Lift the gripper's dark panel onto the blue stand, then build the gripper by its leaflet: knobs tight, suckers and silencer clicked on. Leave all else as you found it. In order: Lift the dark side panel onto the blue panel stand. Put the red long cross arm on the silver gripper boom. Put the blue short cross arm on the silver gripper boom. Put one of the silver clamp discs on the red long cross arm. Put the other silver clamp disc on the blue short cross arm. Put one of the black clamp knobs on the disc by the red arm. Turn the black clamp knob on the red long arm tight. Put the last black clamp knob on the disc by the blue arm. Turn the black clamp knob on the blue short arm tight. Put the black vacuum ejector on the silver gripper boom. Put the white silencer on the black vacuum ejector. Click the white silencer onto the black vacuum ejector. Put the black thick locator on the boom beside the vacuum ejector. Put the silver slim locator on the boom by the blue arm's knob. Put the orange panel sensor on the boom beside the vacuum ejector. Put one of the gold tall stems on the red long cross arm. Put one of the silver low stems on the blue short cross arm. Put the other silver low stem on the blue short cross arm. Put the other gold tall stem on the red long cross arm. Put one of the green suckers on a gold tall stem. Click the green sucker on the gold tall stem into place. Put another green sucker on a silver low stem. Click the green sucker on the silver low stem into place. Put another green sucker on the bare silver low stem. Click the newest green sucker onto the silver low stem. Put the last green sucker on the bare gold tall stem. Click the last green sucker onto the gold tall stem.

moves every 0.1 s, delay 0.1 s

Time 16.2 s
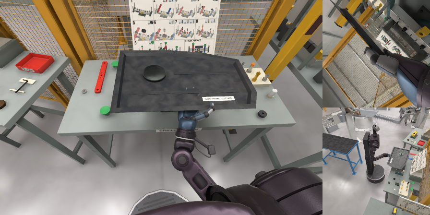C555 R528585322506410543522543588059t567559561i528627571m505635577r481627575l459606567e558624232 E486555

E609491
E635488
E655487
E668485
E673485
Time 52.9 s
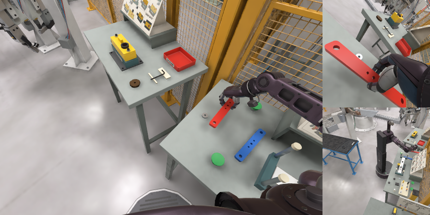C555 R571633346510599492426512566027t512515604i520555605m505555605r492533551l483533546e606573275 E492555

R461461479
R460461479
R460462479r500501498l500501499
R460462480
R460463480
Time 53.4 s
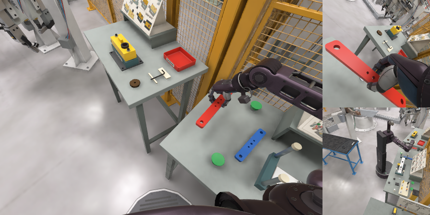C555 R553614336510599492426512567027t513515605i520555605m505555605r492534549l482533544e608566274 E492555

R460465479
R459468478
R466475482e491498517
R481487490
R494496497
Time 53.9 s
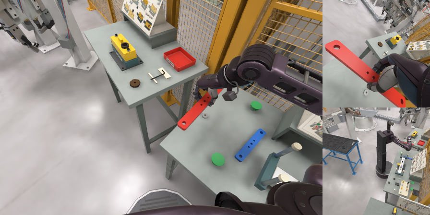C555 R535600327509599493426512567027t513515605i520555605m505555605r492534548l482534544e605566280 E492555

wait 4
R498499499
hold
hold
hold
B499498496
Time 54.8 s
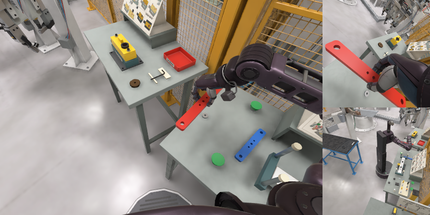C555 R535600327509599492426512566027t513515605i520555605m505555605r492534548l482534544e604565281 E492555

B494494486
B488487471
B481481455
B476475442
B472471433
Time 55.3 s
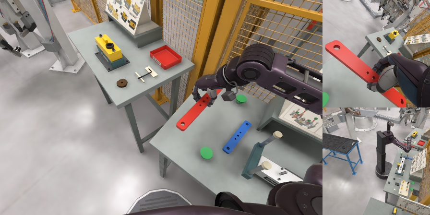C555 R535600326509599492426512566027t513515605i520555605m505555605r492534548l482534544e603565283 E492555

R498499499 B469468426
B468468423
R497499499500500500500 B467468423
B470471430
B473474438
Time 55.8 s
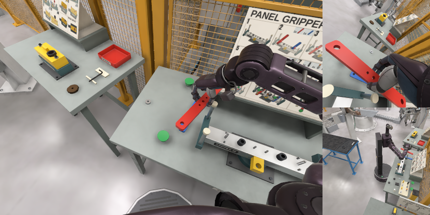C555 R535600326509599492426512566027t513515605i520555605m505555605r492534548l482534544e600566285 E492555

B479479450
Rt500519495m500491497r500501499l500501499 B485484463
B492491479
hold
hold
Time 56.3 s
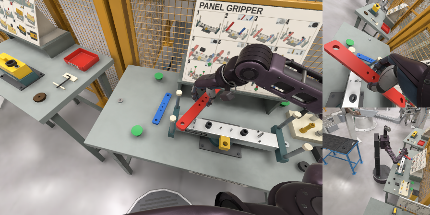C555 R534600327509599492426512566027t512515604i520555605m505555606r492535547l482535543e603566283 E492555

Rt502519496r499501500
hold
hold
hold
hold
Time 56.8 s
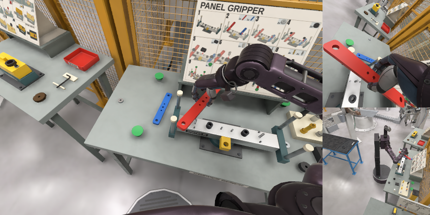C555 R535600327509599492426512566027t512515604i520555605m506555606r491536547l482535543e604566281 E492555

hold
R498503499500492500500
R497508499500484500500
R496515498500479500500
R496520498500479500500t503519496i498490497m499490496
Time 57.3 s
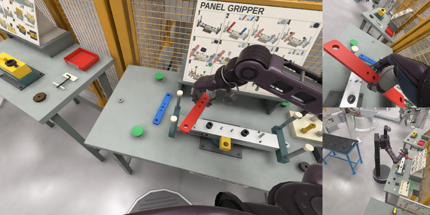C555 R534602327510599493418512556027t512515604i520555605m506555606r491536547l482535543e604566281 E492555

R496524498500479500500
R496526499500480500500
R497531499500483499500
R497533499501487499500
R498524498501493500500
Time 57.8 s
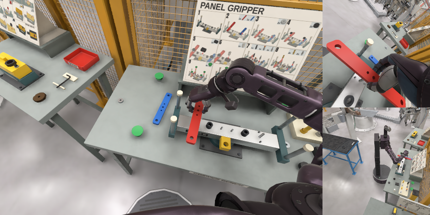C555 R533616326512599496404512526027t513515604i519555605m505555606r491536547l482535543e602571282 E492555

R499510498500497500500
hold
hold
hold
hold
hold
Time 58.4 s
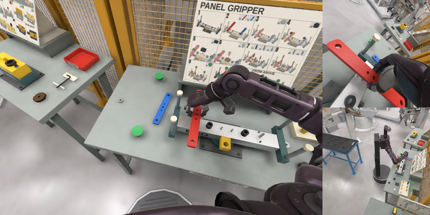C555 R533621326512599497403512522027t513515604i519555605m505555606r491536547l482535543e601574282 E492555

R499498500
Rt500519496m500490496
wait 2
R500500497501499500500
R500502495501499501500
R501503493501498501500
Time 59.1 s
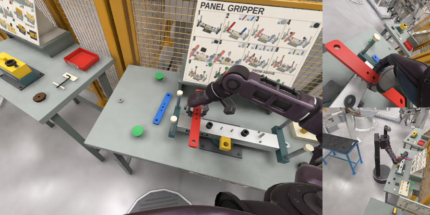C555 R533621326512599498403512522027t512515604i519555605m505555606r491536547l482535543e601574282 E492555

R501503494501498501500
R500503496
hold
R499501499
R499500500
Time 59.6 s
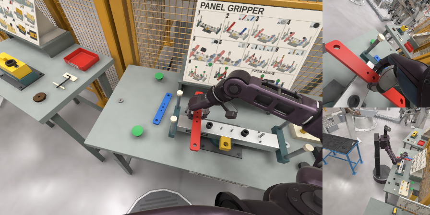C555 R534622324511599499403511520027t512515604i519555605m505555606r491536547l482535543e603574280 E492555

hold
hold
hold
R499500499501502500500
R499502499501504500500
R499505499
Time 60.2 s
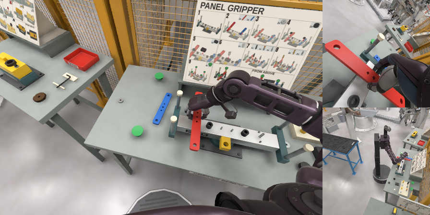C555 R534623324511599499403510521027t512515604i519555605m505555606r491536547l482535543e603574280 E492555

R498505499
R498503499
hold
hold
hold
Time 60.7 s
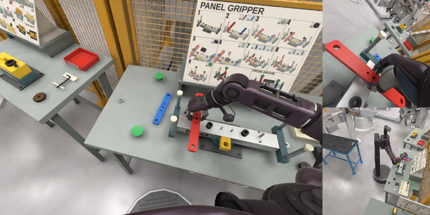C555 R533625324510599499403510523027t512515604i519555605m505555606r491536547l482535543e603575280 E492555

R499504499
R499509499501500500500
R499512499
R500512499
R499512499
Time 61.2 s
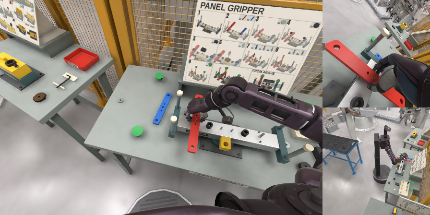C555 R533627324510599500403510523027t512515604i519555605m505555606r491536547l482535543e602576279 E492555

R499511499501500499500
R499506500
hold
Ri499491498
hold
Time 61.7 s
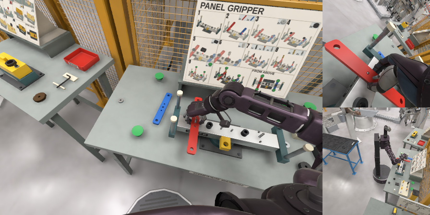C555 R533632324511599501403510524027t512515604i519554605m505554605r491536547l482535543e602577279 E492555

hold
R499501499t501510499i500496499m500495499
Rt499500500i500500499m500499500
Rt500498500i500502500m500502500
Rt500496500i500505500m500504500
Rt501492499i500513500m500514499r500500501l500500501
Rt501494500i500515500m500515499r500499504l501498502
Rt501500500i500515500m500514499r500499503l500499504
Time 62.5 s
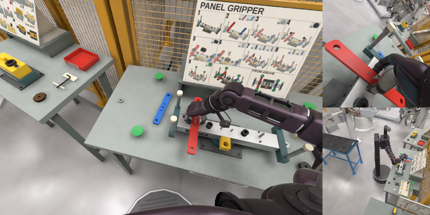C555 R533632324511599501403510524041t512508604i519560605m505563605r491536548l482535543e602577279 E492555

R499501500t500504500i501512500m500508499r500499505l500499503
Ri501510500m500501500r500499504
R499501500m500496501r500499504l500500501
R499490500m500495501r500500502l501500501
R499471500i501504500l501500501
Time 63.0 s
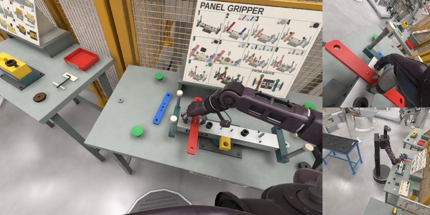C555 R533632324511599501403510523048t513511604i520572605m505570605r491534554l481533547e602577279 E492555

R499453500i500497501r500500501l500500501
R499446499i500494501l500500501
R499446499i500494500l500500501
R499446500i500496500l500500501
R499458500l500500501
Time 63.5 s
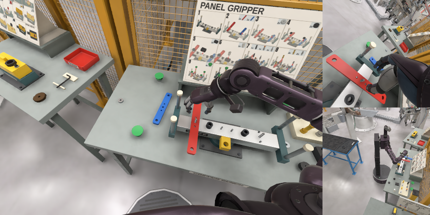C555 R534609324511599501403510524045t513511604i520569605m505568605r491534556l482533549e604570280 E492555

R499477500
Rl501500501
hold
hold
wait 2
R498501499
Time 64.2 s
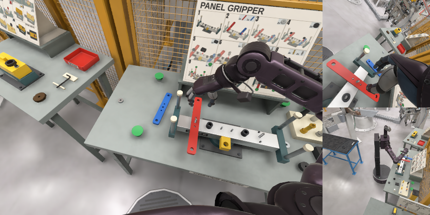C555 R534601324511599501403510524044t513511604i520568605m505568605r491534556l482533550e604567282 E492555

hold
hold
hold
B500503498
B502511492
B504522483
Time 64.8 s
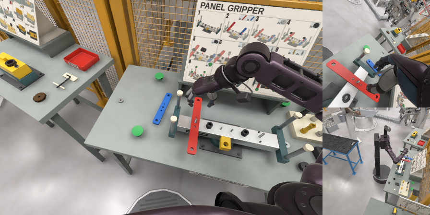C555 R533601324511599501403510524044t513511604i520568605m505568605r491534556l482533550e603567282 E492555

B507534474
B509545466
B511555459
R498500500 B512561454
B514565451
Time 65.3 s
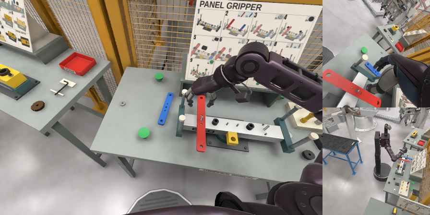C555 R533601324511599501403510523044t513511604i520568605m505568605r491534556l482533550e603567283 E492555

B515568448
B515567449
B514566450
B513561454
B511554460
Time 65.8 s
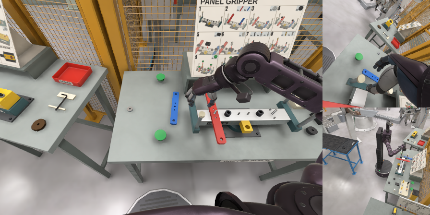C555 R534601324511599501403511524044t513511604i520568605m505568605r491534556l482533550e604567282 E492555

B509545466
B506533474
B504522483
B502511492
hold
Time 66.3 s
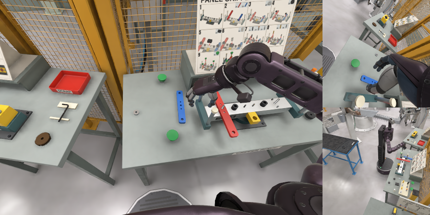C555 R534601324511599501403511524044t513511604i520568605m505568605r491534556l482533550e605567282 E492555

hold
hold
hold
hold
R486499508500498497500e488501517
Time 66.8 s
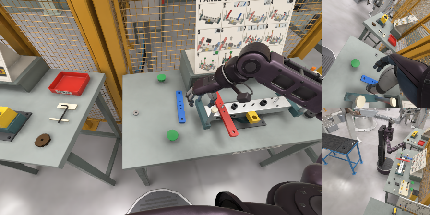C555 R533601324511599501403510524044t513511604i520568605m505568605r491534556l482533550e603567282 E492555

R475501517500496493500e477499533
R467512527500494490500e466496544
R468524532500493488500e463494542
R475533535501492487500e462492538
R484535536502491487500e464489532
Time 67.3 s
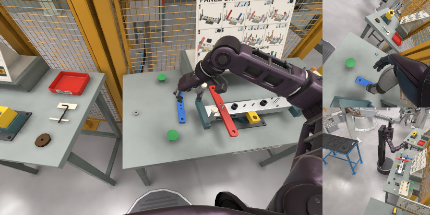C555 R523606333522597501404522517044t513511604i520568605m505568605r491534556l482533550e592566297 E492555

R496537537502491487500e468488526
R506537537502492487500e472491520
R516536536502492488500
R521535533503493490500
R522537526502494492500
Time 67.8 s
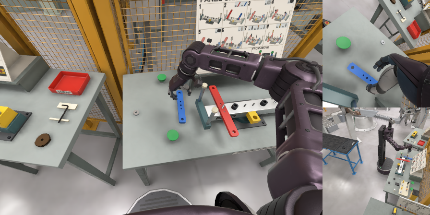C555 R523623351542590507409542504044t513511604i520568605m505568605r491534556l482533550e576562309 E492555

R519535518502496494500
R511524509
hold
R500501500501499500500
hold
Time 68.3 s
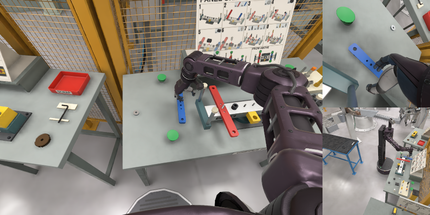C555 R530636360550586512413550499044t513511604i520568605m505568605r491534556l482533550e571568310 E492555

hold
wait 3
R500498498
hold
hold
hold
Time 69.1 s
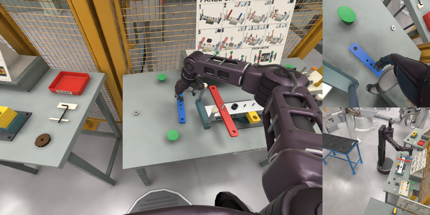C555 R531636360549586512413550499044t513511604i520568605m505568605r491534556l482533550e571568310 E492555

R498508498
R498517498
R498520498
R499516498501500500500
R499512498
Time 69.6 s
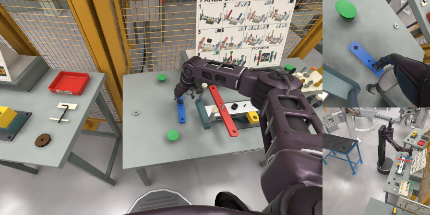C555 R530642360549586512413550499044t513511604i520568605m505568605r491534556l482533550e570571310 E492555

R498509498
R496504499
R495503500
R491502500i500505500
R486501499i500507500
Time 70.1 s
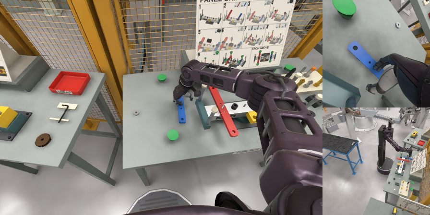C555 R529644360549586513413550499041t513511604i520562605m505566605r491534556l482533550e569573310 E492555

R480501499i500508500
R477501499i501509501m500502501e484499506
R475501499
R474500499i501506501m500501500
R474499499i500498500
